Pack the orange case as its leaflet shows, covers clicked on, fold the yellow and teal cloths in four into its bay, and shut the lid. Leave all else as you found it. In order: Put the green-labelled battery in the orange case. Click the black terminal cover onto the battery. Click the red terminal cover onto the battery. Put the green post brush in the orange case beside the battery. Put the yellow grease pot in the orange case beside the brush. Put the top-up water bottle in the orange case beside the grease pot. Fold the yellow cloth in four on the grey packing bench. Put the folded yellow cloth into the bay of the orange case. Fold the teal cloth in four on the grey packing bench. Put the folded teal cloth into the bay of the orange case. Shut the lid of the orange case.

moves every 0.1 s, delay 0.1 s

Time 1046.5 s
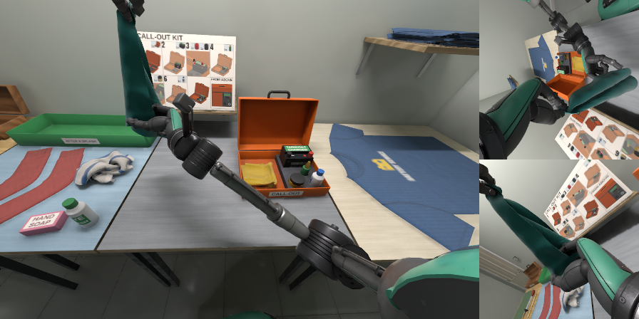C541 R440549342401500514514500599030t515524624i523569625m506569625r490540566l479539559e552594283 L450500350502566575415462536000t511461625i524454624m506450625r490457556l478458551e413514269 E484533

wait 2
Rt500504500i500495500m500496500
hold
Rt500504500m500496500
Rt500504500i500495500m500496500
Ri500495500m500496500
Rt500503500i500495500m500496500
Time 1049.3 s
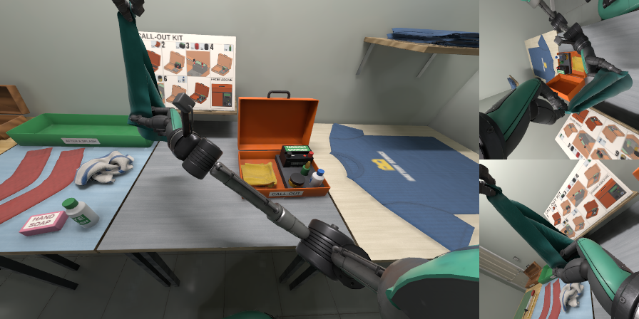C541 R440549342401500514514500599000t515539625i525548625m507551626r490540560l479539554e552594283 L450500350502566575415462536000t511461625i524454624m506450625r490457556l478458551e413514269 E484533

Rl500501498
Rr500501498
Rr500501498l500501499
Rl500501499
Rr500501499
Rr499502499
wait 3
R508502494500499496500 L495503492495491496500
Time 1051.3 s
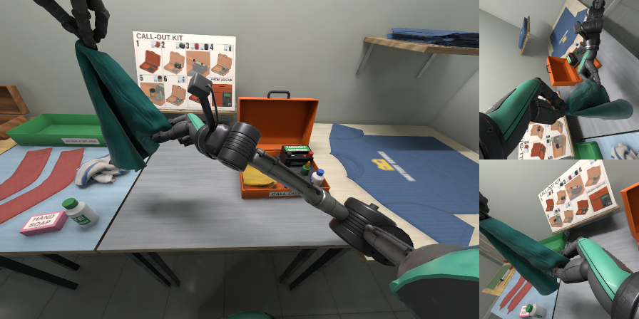C541 R457554330407536502503503600000t514539625i525548625m507551626r489543556l478542551e572584291 L437510336490593535404499473000t512461625i524454624m506450625r490457556l478458551e399522261 E484533

R518497485498495486500 L488517483486477489500
R517496486498495486500 L488518483486477488500e486512486
R516495486498496487500i497493497 L488520483486477488500e485512483
R514494486498496487500 L488521483486477488500e486513483
R513494486498496486500 L489522482486477489500
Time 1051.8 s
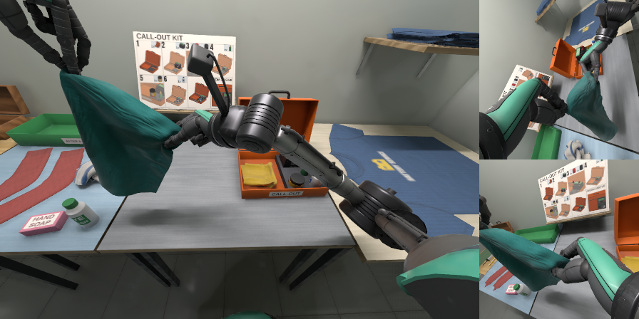C541 R466553323418556493496506600000t514539625i525548625m507551626r489543556l478542551e577575297 L430520327500600509423506436000t512461625i524454624m506450625r490457556l478458551e390529252 E484533

R513493486498495486500 L491523482486476489500
R512492486497495486500 L491523482486476489500
R511491486497495487500 L492524482486477488500
R509490486498496487500 L492524482487477488500
R508490486498496486500 L493526481487477489500
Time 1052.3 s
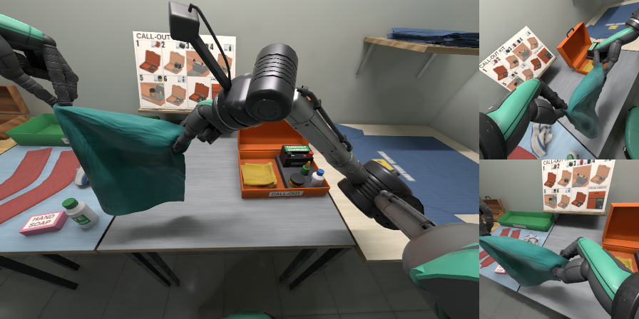C541 R473549316434573485490512599000t514539625i524548625m507551626r489543556l478542551e575566303 L427531318521597489456499410000t513461625i524454624m506450625r490457556l478458551e383536240 E484533

R507489486498496486500e487476512 L494526481486477489500
R507489486498495487500e491472511 L495527481486477488500
R507490487498495488500e495470509 L496525482487478489500
R505494491498497492500e497480505 L497517487492485493500
R502497496499499496500
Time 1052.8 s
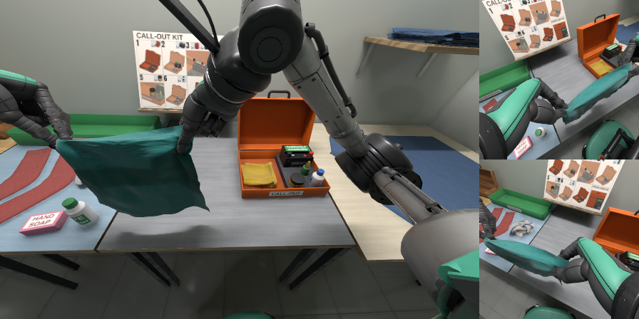C541 R477545310453586478487518598000t514539625i524548625m507551626r489543556l478542551e570552308 L425544309545587481492483402000t513462625i524453624m506450625r490457556l478458551e377540224 E484533

R501500499500500499500
hold
hold
hold
hold
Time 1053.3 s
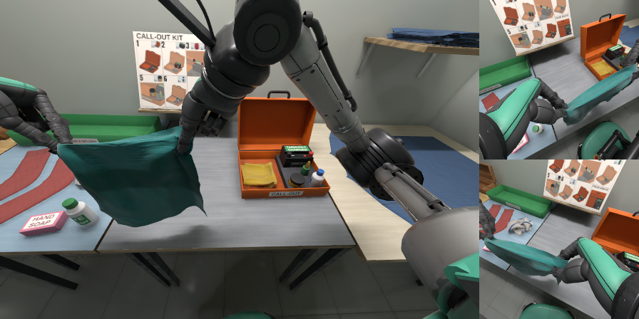C541 R477545310455587478487518597000t514539625i525548625m507551626r489543556l478542551e569550309 L425544309547586481494482402000t513462625i524453624m506450625r490457556l478458551e377541222 E484533

hold
hold
hold
hold
hold
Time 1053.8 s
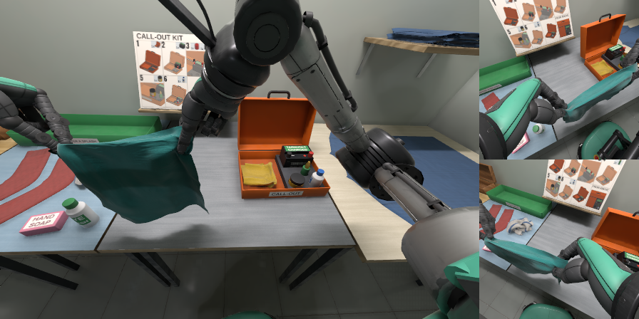C541 R477545310455587478487518597000t514539625i525548625m507551626r489543556l478542551e569550309 L425544309546586481494482402000t513462625i524453624m506450625r490457556l478458551e377541222 E484533

hold
hold
hold
hold
hold
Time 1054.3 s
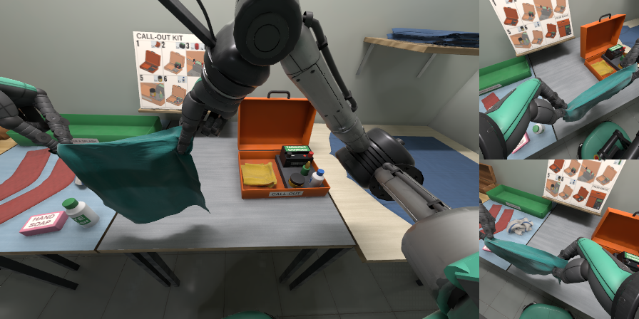C541 R477545310455587478487518597000t514539625i525548625m507551626r489543556l478542551e569550309 L425544309546587481494482402000t513462625i524453624m506450625r490457556l478458551e377541222 E484533

hold
hold
hold
hold
hold
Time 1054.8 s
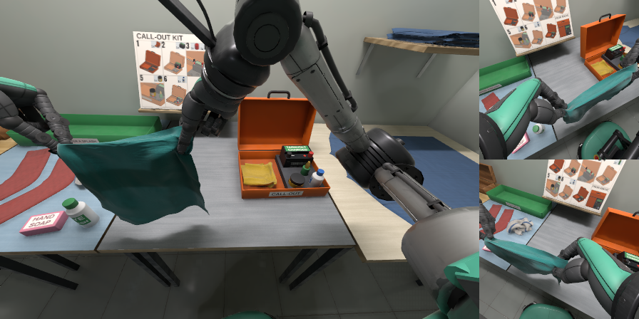C541 R477545310455587478487518597000t514539625i525548625m507551626r489543556l478542551e569550309 L425544309546587481494482402000t513462625i524453624m506450625r490457556l478458551e377541222 E484533

hold
hold
hold
hold
hold
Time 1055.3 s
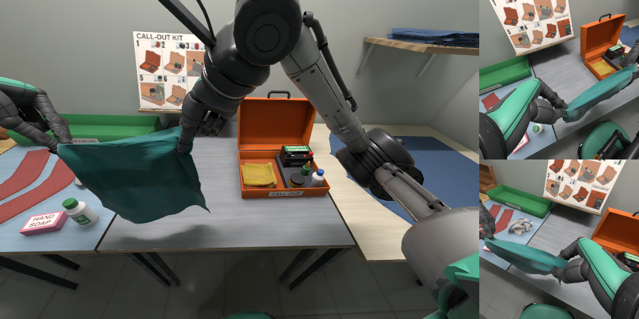C541 R477545310455587478487518597000t514539625i525548625m507551626r489543556l478542551e569550309 L425544309546587481494482402000t513462625i524453624m506450625r490457556l478458551e377541222 E484533

hold
hold
hold
R500517501e514502497 L500517501
R500532505e522507493 L500532505
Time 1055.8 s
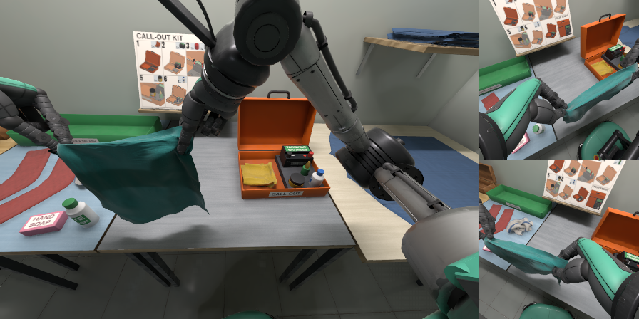C541 R477545310455586478487518597000t514539625i525548625m507551626r489543556l478542551e569550309 L425544309546587481494482402000t513462625i524453624m506450625r490457556l478458551e377541222 E484533

R501535516 L500536516
R500526528501501500500 L499526527
R500520539 L499519537501499500500
R499515544502501500500 L498514543502499500500
R500514546502501501500 L499512545502499500500
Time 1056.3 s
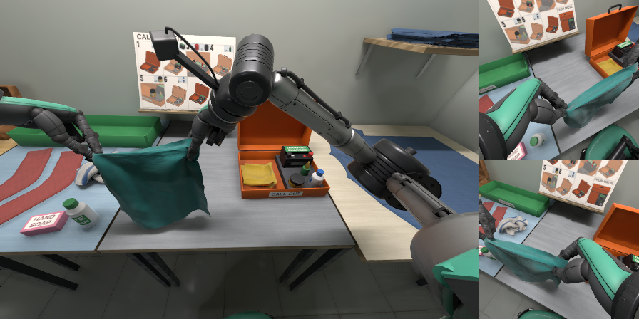C541 R476559322455587479487518598000t514539625i525548625m507551626r489543556l478542551e577554306 L424559321547586481494482402000t513462625i524453624m506450625r490457556l478458551e378546227 E484533

R500514546503501501500 L499513545503499500500
R500518544503502500500 L499518543503498500500e518505537
R500523542504502500500 L499522540504498501500
R500527540504503500500 L498525539505497501500
R500528539504503501500 L499527538505497500500
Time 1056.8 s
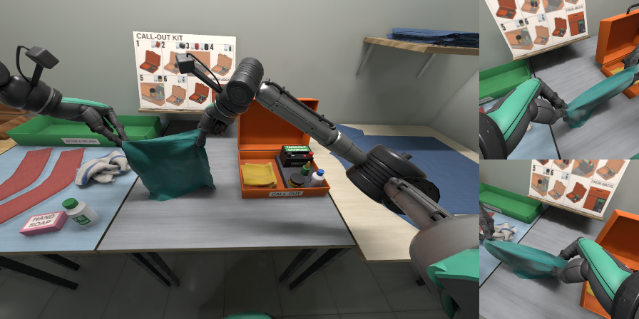C541 R475566343455587483489514598000t514539625i525548625m507551626r489543556l478542551e577557305 L423566342547587485496485401000t513462625i524453624m506450625r490457556l478458551e386549244 E484533

R500528539504503501500 L499528537505497500500
R500529538505502500500 L499529537505498501500
R500531537506503499500 L499530535506497502500
R500533535507503499500 L499532534506496502500
R499534534507504499500 L499533532507496502500
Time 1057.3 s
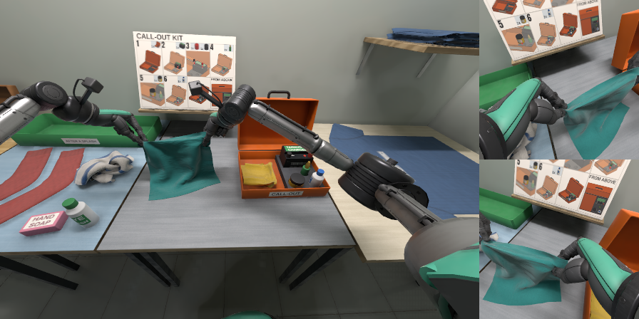C541 R475582364454589492493506600000t514539625i525548625m507551626r489543556l478542551e574561304 L423582363546589495500494400000t513462625i524453624m506450625r490457556l478458551e395553256 E484533

R500534533508504498500 L499532532507496502500
R499534533508504498500 L499532530508496503500
R500533530508504498500 L500531527508496503500
R500525515510505498500 L500523513511495503500
R501514496514507499500 L500513496514493502500e487518482
